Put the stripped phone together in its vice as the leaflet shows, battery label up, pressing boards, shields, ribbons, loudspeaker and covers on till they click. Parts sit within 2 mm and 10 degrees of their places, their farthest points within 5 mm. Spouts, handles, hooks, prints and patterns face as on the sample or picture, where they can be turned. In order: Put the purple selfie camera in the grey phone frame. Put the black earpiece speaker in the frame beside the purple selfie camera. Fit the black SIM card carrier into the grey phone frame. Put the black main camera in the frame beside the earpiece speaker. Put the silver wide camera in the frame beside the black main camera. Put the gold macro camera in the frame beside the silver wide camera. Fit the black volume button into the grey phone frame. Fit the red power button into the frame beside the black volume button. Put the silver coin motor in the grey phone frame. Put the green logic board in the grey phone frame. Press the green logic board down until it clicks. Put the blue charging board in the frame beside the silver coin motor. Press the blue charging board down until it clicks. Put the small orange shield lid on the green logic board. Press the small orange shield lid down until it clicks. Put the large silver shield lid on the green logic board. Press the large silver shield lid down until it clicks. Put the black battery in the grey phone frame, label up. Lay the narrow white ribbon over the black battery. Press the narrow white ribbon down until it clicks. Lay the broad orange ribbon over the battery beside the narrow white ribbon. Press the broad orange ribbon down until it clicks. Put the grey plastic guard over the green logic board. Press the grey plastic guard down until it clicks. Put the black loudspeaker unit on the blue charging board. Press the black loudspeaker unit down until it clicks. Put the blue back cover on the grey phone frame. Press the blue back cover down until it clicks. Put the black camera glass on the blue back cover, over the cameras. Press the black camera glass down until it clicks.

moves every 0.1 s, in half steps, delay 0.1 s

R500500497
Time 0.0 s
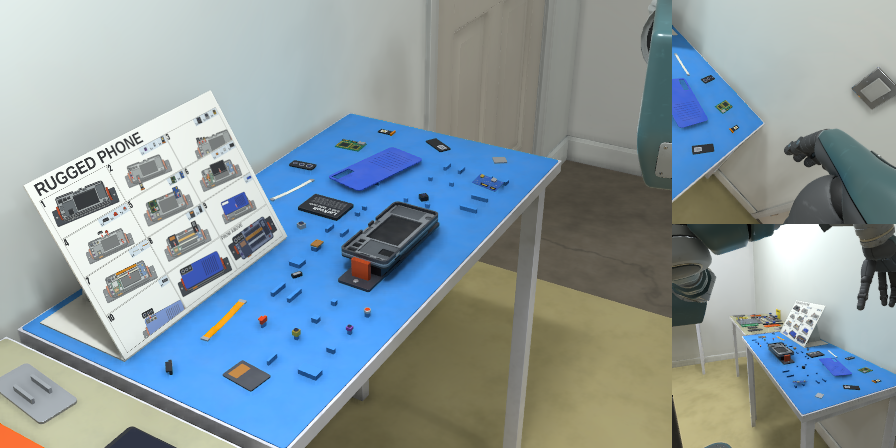C530 R591617688499600500406499533096t515488623i521606624m504606625r487607622l472604602e677592634

B501500505
B503500519
B507500538
B510500554
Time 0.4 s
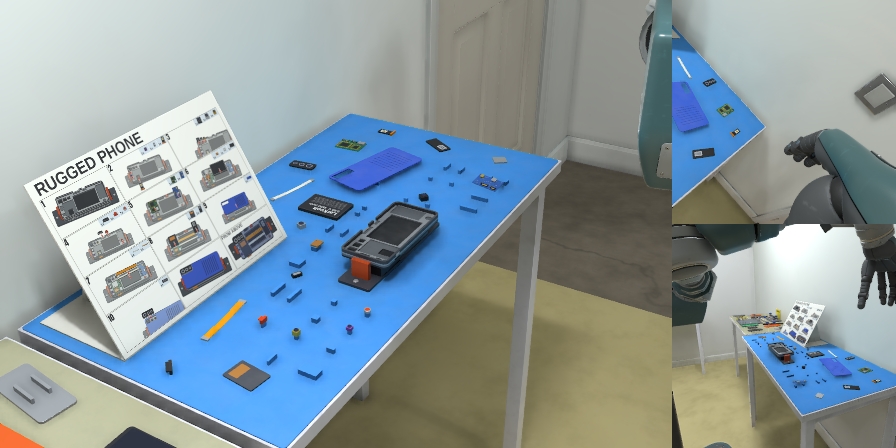C530 R585617686499600500405499530096t515488623i521606624m504606625r487607622l472604602e675592635

B512500563
R496502498 B511500564
B510501559
B508501548
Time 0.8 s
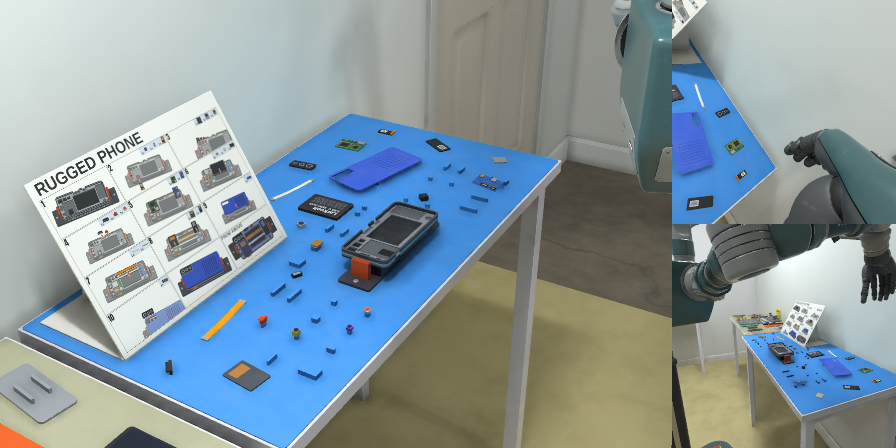C530 R551617678499600500401499512096t515488623i521606624m504606625r487607622l472604602e650592643

B506500532
B503500513
hold
hold
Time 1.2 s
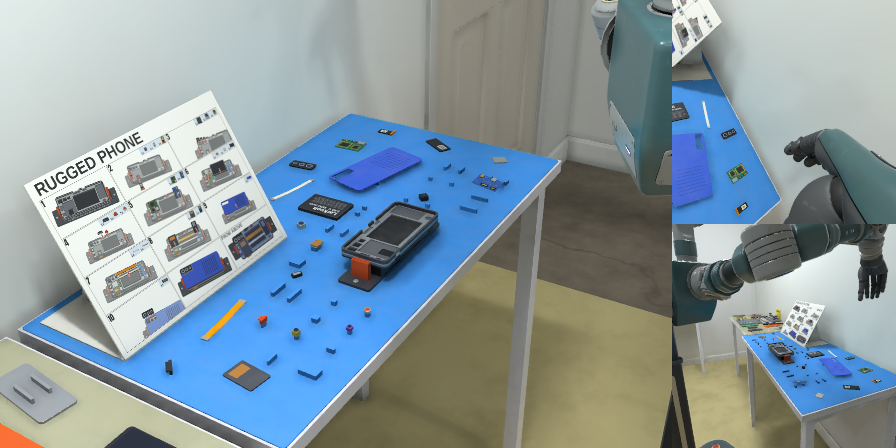C530 R537617672499600500400499504096t515488623i521606624m504606625r487607622l472604602e635592645

hold
hold
hold
R500496497
R500486497e498486501
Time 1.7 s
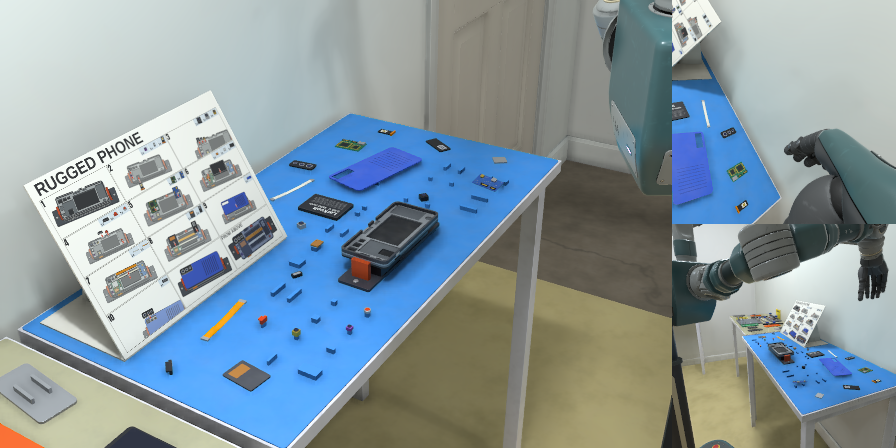C530 R538617672499600500400499505096t515488623i521606624m504606625r487607622l472604602e636592645

R500476497e500472500
R500474497e500470500
R500486497e500484500
hold
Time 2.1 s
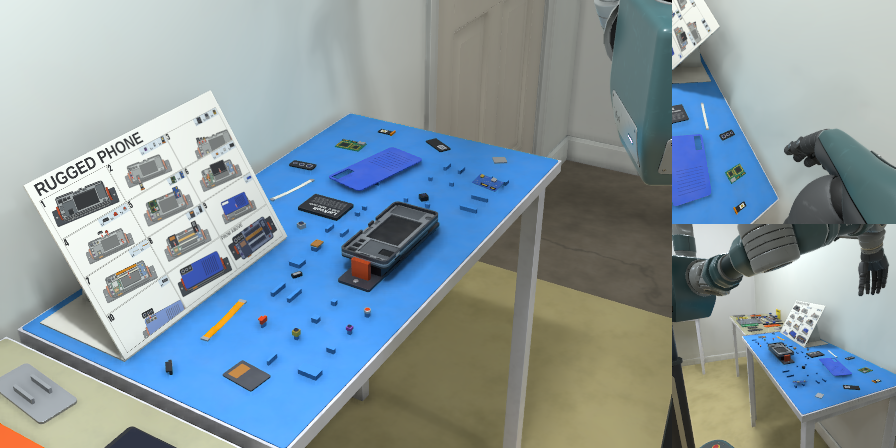C530 R538612672499600500400499505096t515488623i521606624m504606625r487607622l472604602e636587645

hold
hold
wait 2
Ri498500500m500487500r500495501
Ri496500500m500461491r500472499l501485506
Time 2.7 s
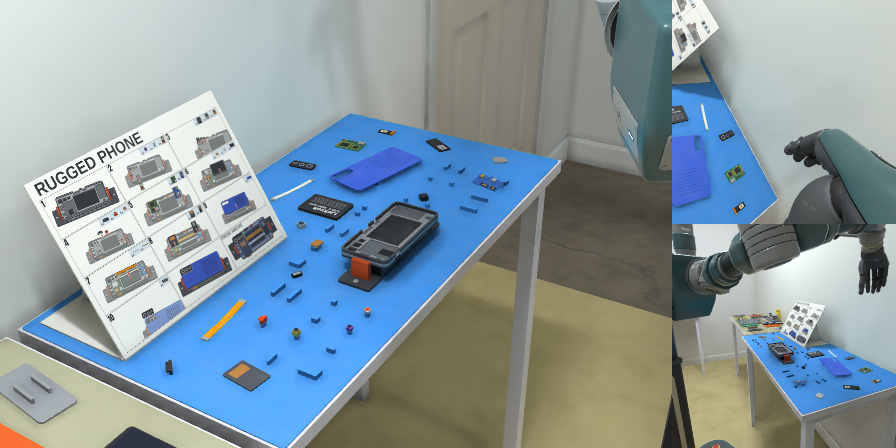C530 R538612672499600500400499505096t515488623i521606624m504606625r487607622l472604602e636587645

Ri495500500m501444468r501440477l505454502
Rm502455454r502443452l507438477
Ri498500500m502479461r505469448l506455454
Rr502494470l504484459
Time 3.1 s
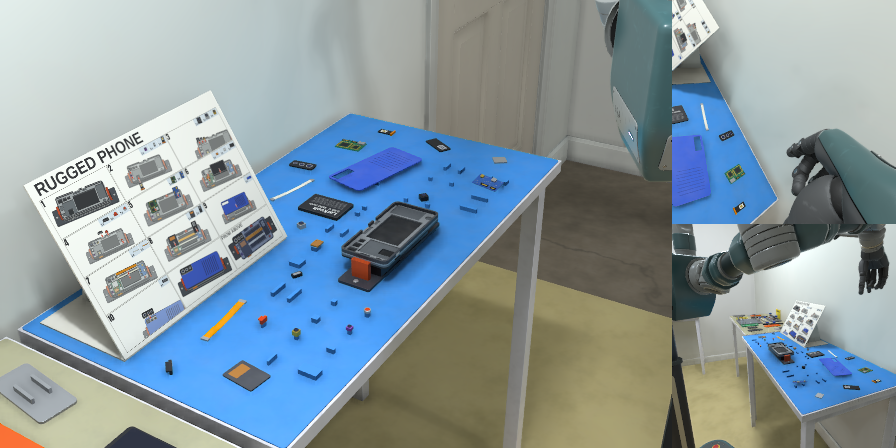C530 R538612672499600500400499505073t515488623i516604624m505548594r489546597l474555602e636587645

Rr500500493
Rr500500498l501500497
R498504487t500504501i500496501r500500498l501500498
R490510461500502500500t500510502i500490502
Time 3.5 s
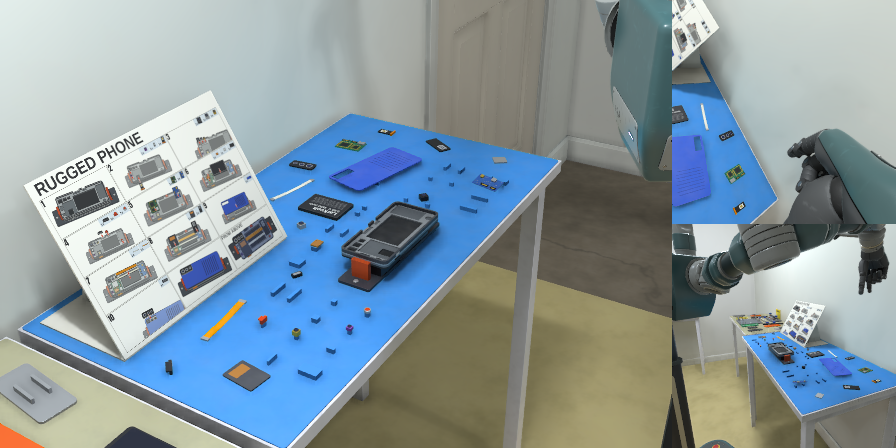C530 R538612672499600500400499505072t515488623i515606624m506543575r490540569l478539562e636587645

R483520434499506498500t500512501i500489501
R479532415498508497500t500511500i500487496
R476540404496510498500t500510495i500489491l500500499
R477544401496512498500t500510488i500488484
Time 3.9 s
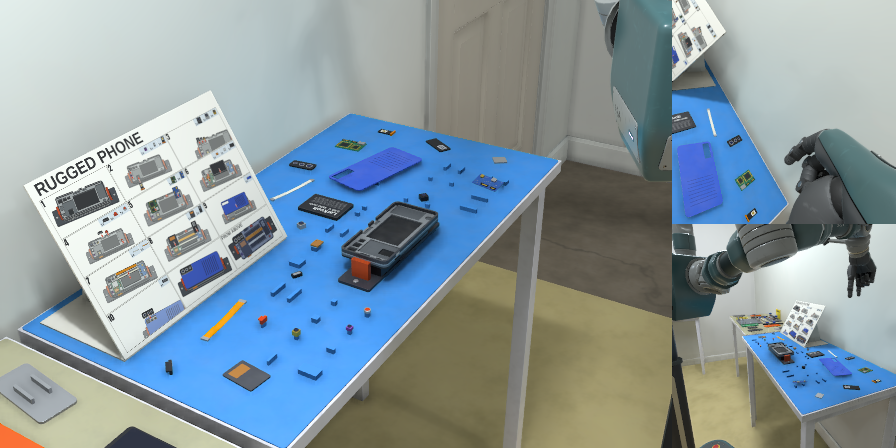C530 R534616660500600499400500508052t515501625i515591625m506543575r490540566l479539560e637585644

R477544401496512498500t501511483i501489486
R476544400497512500500t501509487i501490492
R476542400497510500500t500511493i501490498
R477542401494510499500t500511498i501489500
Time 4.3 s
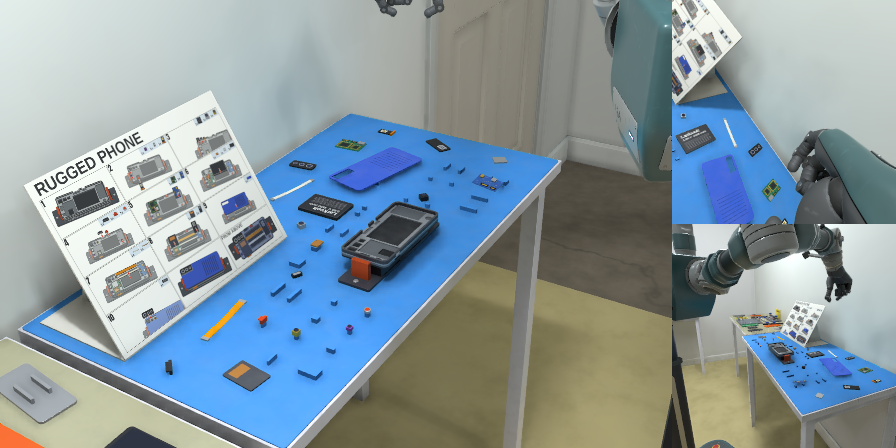C530 R529625639501600496401502516029t517515609i516575608m506543575r490540566l479539560e635583645

R475544402494512499500t501511499i501489500
R475544402496512498500t501508500i501495500
R477544401496512498500t501505500i501496500
R477544401496512501500t500505500i500498500
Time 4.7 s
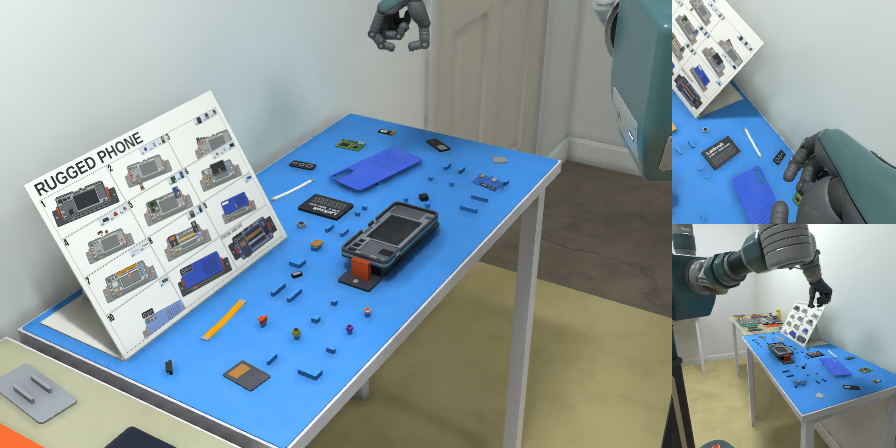C530 R524634618502600493403503524010t517528607i518563608m507543574r490540566l479539560e624587649

R476544400496512501500t500498498i501495498m500500499r500500499
R477544401496510498500t500497500i500499500m499500500
R477544401496510498500t500502500
R477546401497512500500t501506498i501495498m500500499r500500499l500500499e382586478
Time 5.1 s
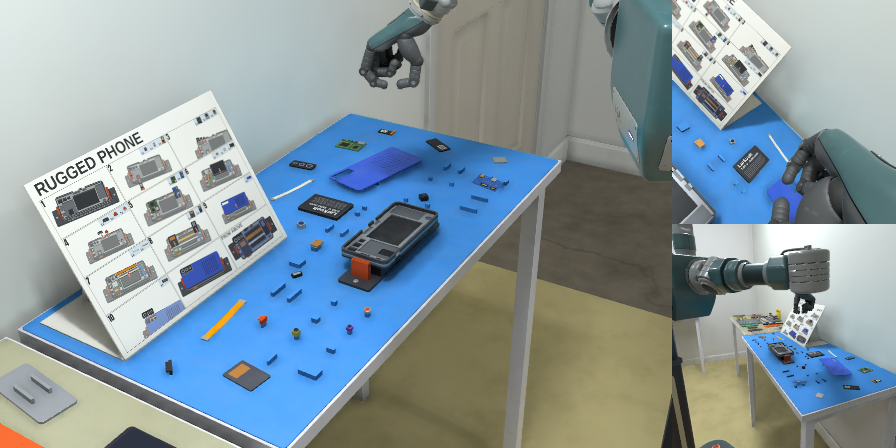C530 R519643598501599490405505532007t517529606i519559607m506543574r490540566l479539559e603602651

R478546400497512500500t500501500i499501500m501500500r500500501l500500501
R477544401497510500500t500501501r500500501l500500501
R480546402497510500500t500500501i499503501m500500501
R480546402497510500500
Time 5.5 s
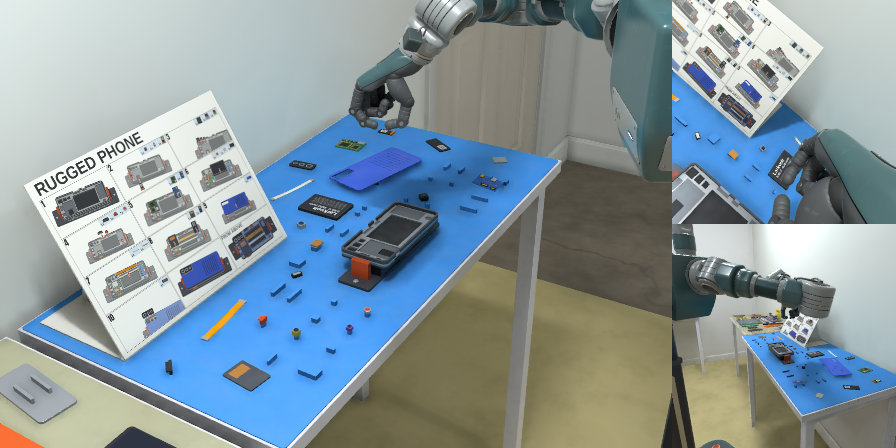C530 R514652577501599487408506539004t518532606i518560607m507543574r490540566l479539560e579620644

R478546400496510501500
R477546401496512501500e419556420
R480546402497512500500e427548417
R480544402497510500500
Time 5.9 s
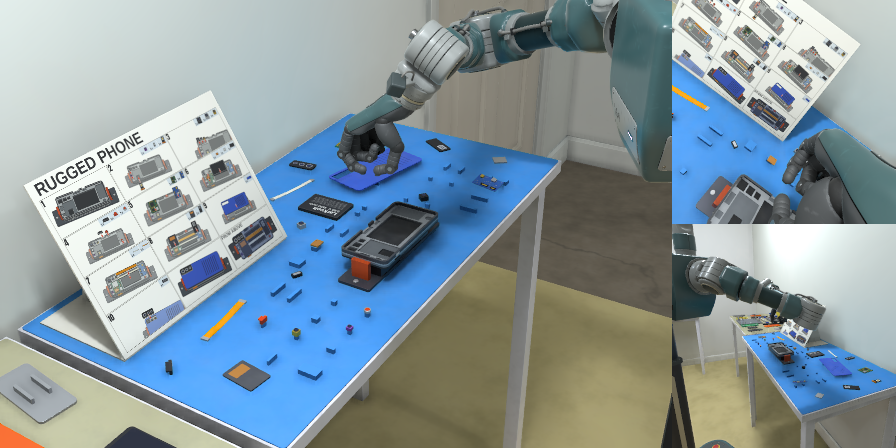C530 R509661556500599483412508547004t518533606i518561608m506543574r490540566l479539560e559635628

R480546402496510501500
R479546405496512501500
R479548405497510502500
R481554408497510502500e470530416
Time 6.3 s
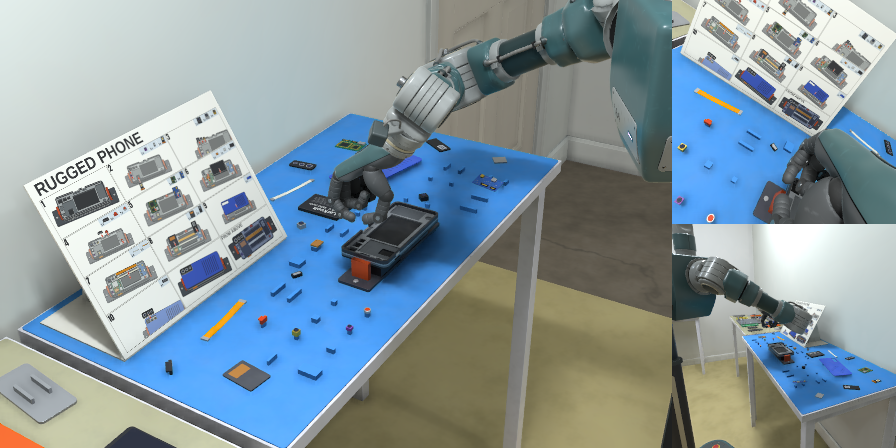C530 R504671536499598481416510553004t518533606i518561608m506543574r490540566l479539560e547644609

R483564417496508501500
R487578433
R491586450498502501500
R496580466
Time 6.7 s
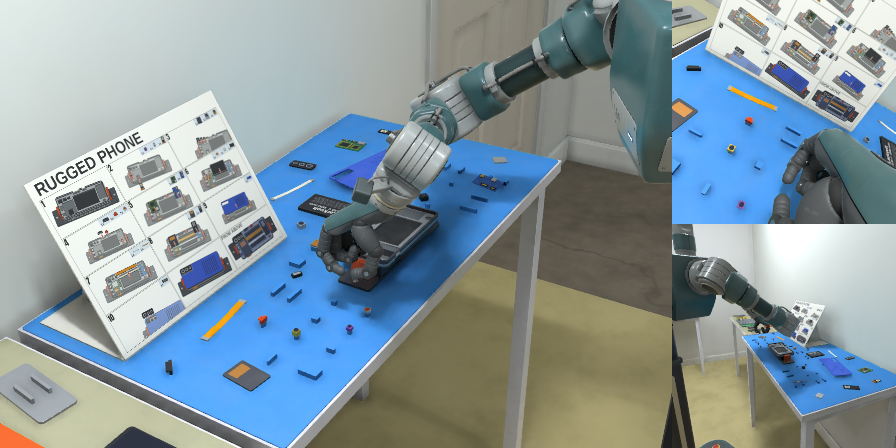C530 R500684518498598479419511558004t518533606i518561608m506543574r490540566l479539560e544651593

R498560480e507514483
R500530490
R500508497
hold
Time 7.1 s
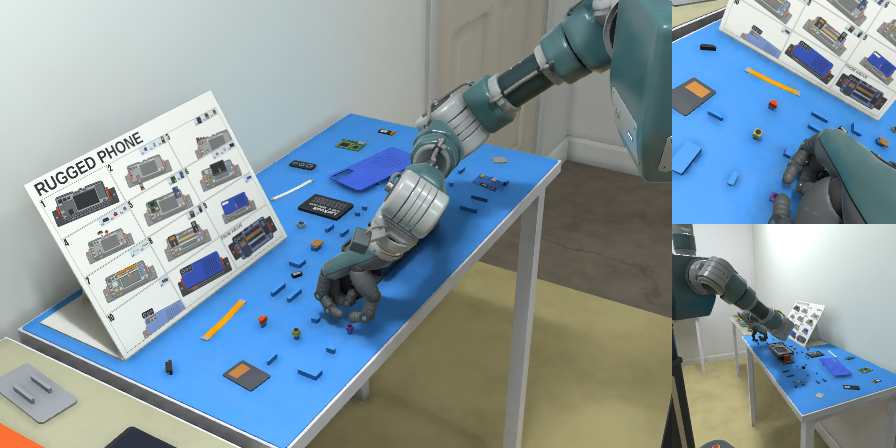C530 R499696513497598478419511558004t518533606i518561608m506543574r490540566l479539560e545655589

hold
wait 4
R505506497
R508510494500500503500
R508514494
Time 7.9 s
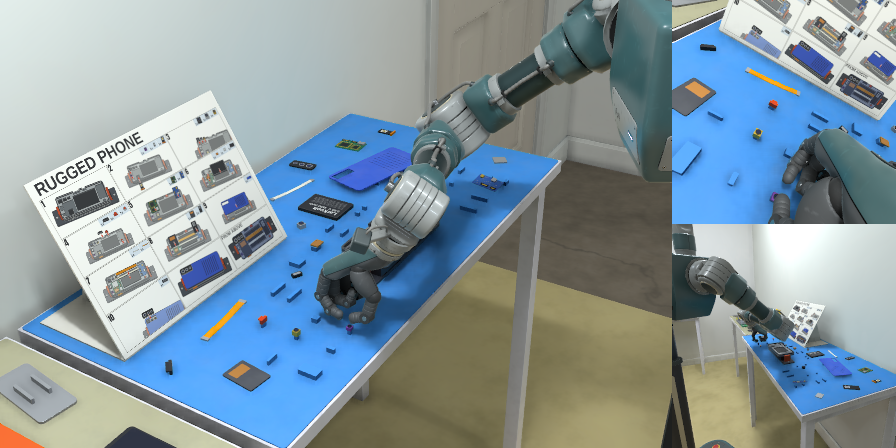C530 R499696513497598478419511558004t518533606i518561608m506543574r490540566l479539560e545655589

R505514497
R502510499
hold
hold
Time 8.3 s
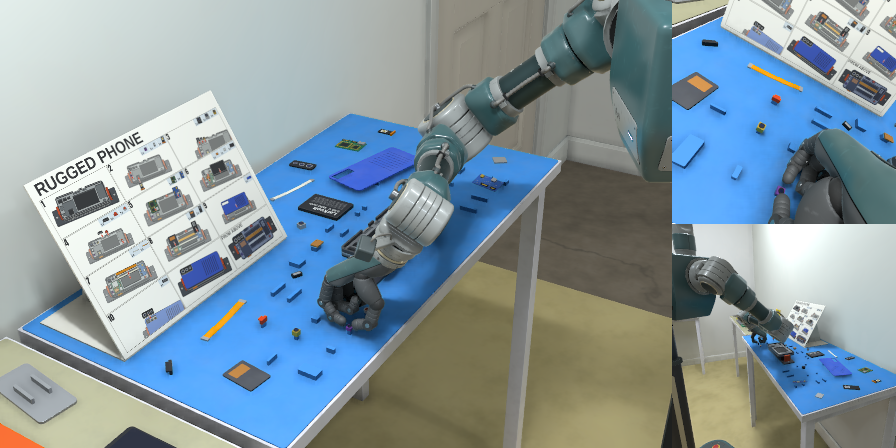C530 R500699513496597478419510558004t518533606i518561608m506543574r490540566l479539560e546657589

Rt500502500i500498500
Rt500505500i501495500
hold
Ri501495500
Rt500497500i499500500
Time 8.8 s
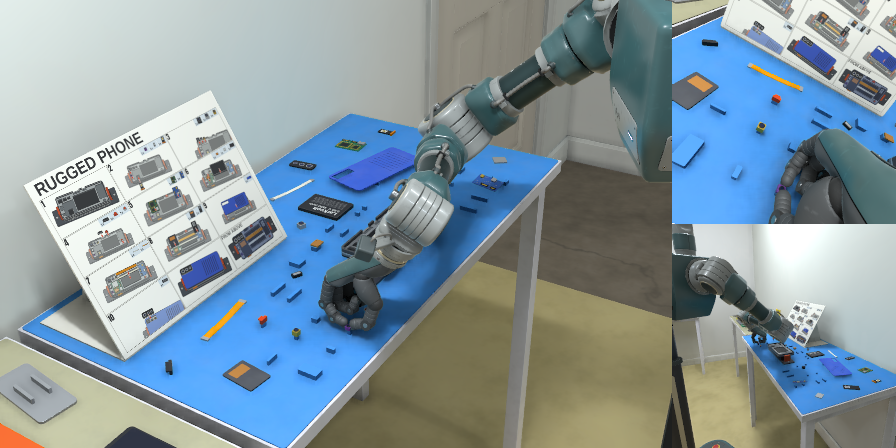C530 R500699513496597478419510558000t518537606i519557608m506543574r490540566l479539560e546657589

Rt500499499i500498499m500500499r500500499l500500499
Rt500501498i500497498m500500497r500500497l501500497
Rt500504498i501495498m500500497
Rm500500497r500500497l501501497
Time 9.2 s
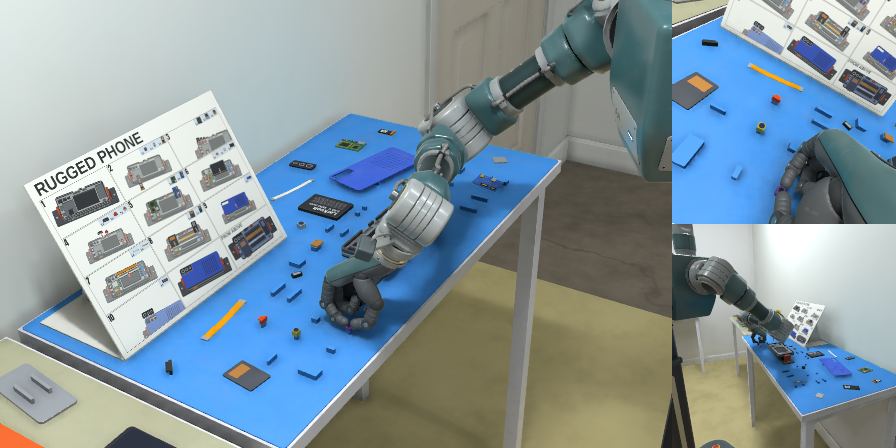C530 R500699513496597478419510558000t518536606i519555607m506543572r490540564l479539558e546657589

Rm500500497r500500497l501500497
Rt501505498m500500497r500500497l500500498
Rm500500497r500500497l500500498
Rm500500497r500500497l500500498
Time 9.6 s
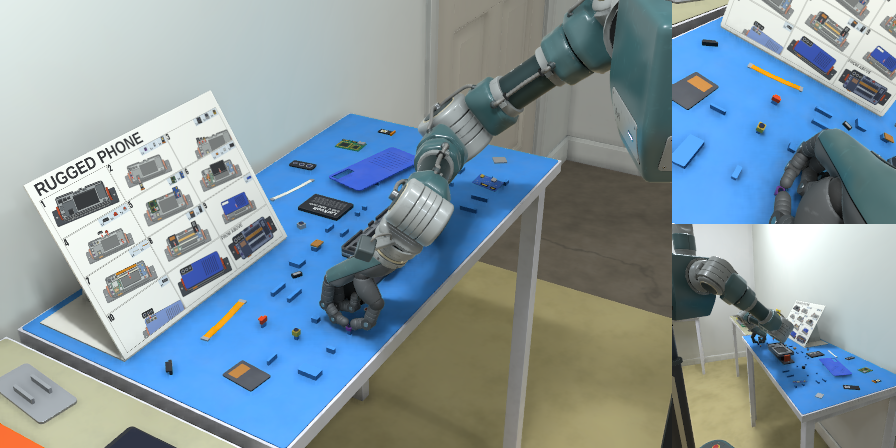C530 R500699513496597478419510558000t518536606i519555608m507543569r491540561l479539555e546657589

hold
Rm500500497r499501498l500501498
R502498499
R501476502
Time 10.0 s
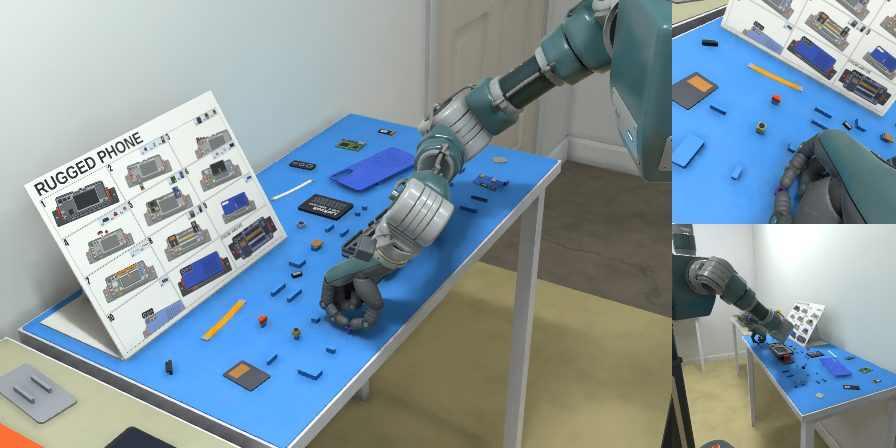C530 R500699513496597478419510558000t518536606i519555608m507543565r490540558l479540552e546657589

R502450503m500501498r500501499l500501499
R506430515
R511428529e487474526
R519454555500502500500m500501500r500501499l500501499e504478554
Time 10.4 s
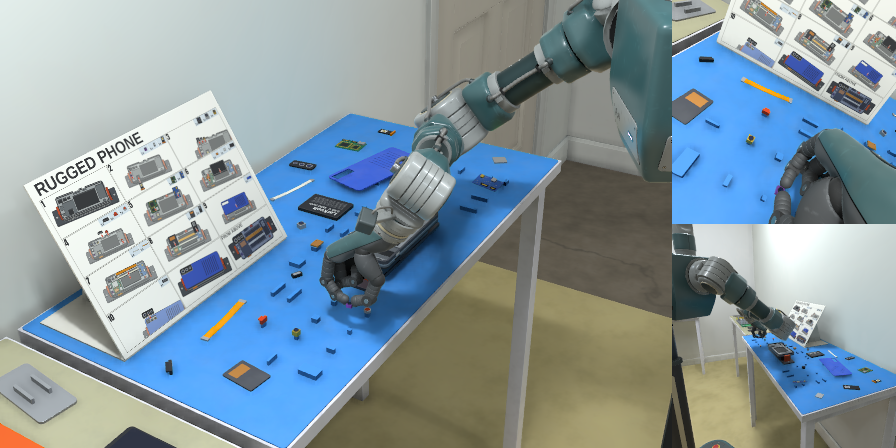C530 R500687515496597478419510558000t518536606i519555608m507544563r490541557l478541551e545654590

R528484578
R533500589
R533502589
R532506587e552480588
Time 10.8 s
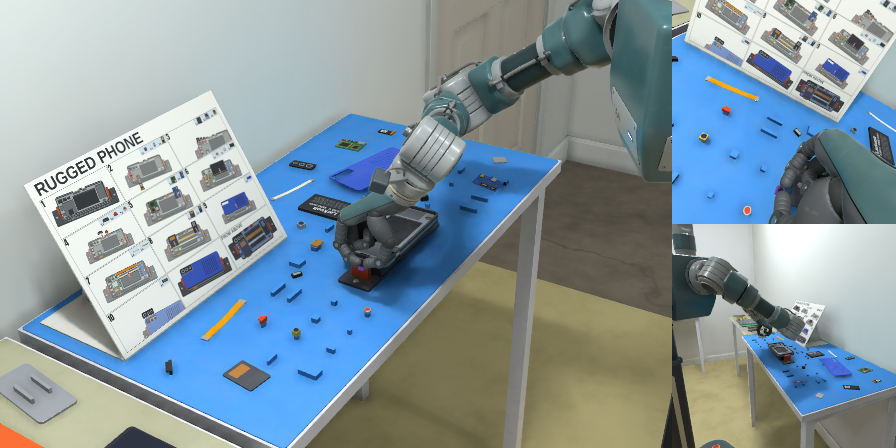C530 R506683532495597477420510559000t518536606i519555608m507545563r490542556l478542551e549651604

R530510584500502500500e553476582
R523524560
R514536534
R506528513
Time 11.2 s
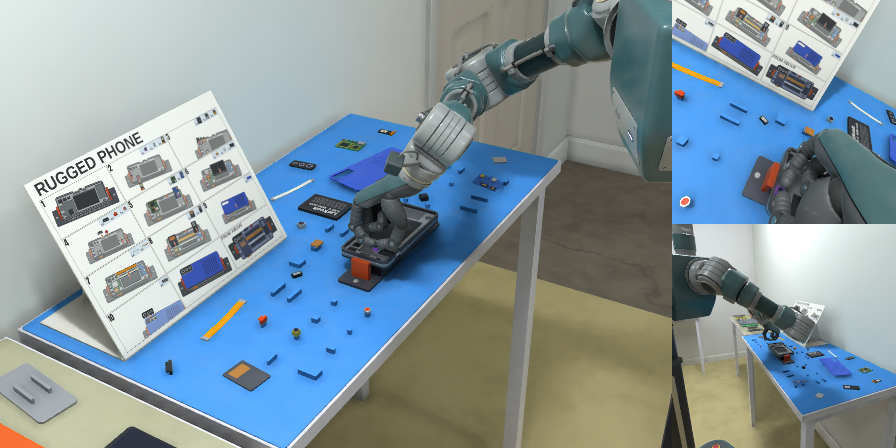C530 R511687547495597477420510559000t518536606i519555608m507545563r490542556l478542551e560648620

R502512503
hold
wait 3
R502500496
hold
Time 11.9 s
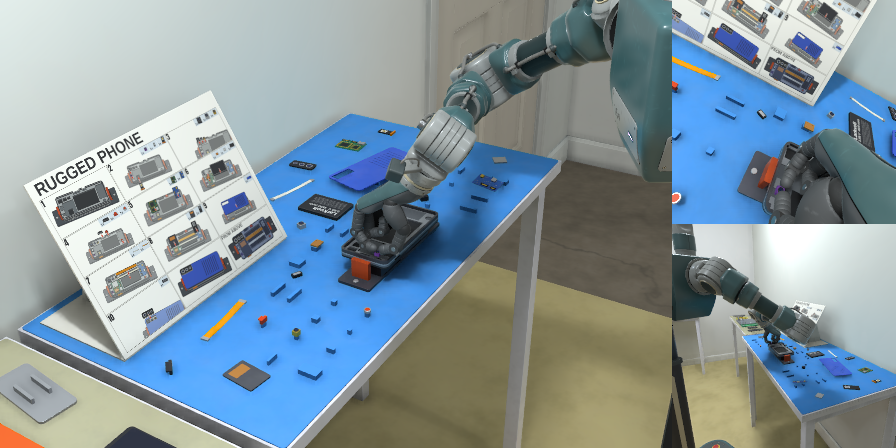C530 R511689548495597477420510559000t518536606i519555608m507545563r490542556l478542551e563648622

hold
R500502497
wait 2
R502508499500496500500
R500514500
